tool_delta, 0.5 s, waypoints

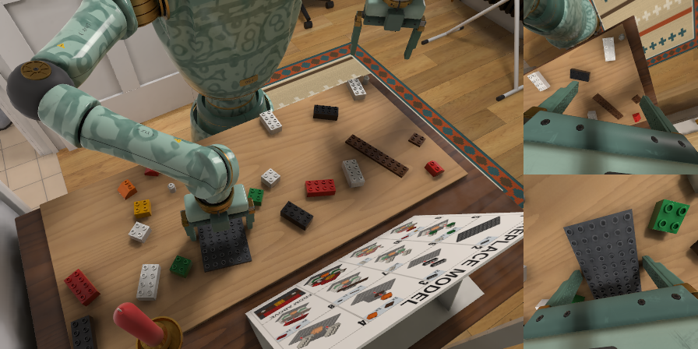R -82 665 324, -1 100 0, 97 1 24, 108. L 272 496 686, 2 100 0, 99 -2 -14, 110. Base. Camera 1470, 0 82 57, 100 0 0

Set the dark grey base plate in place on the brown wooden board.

R503503485500500499477 L500500500501500500500 B500500500
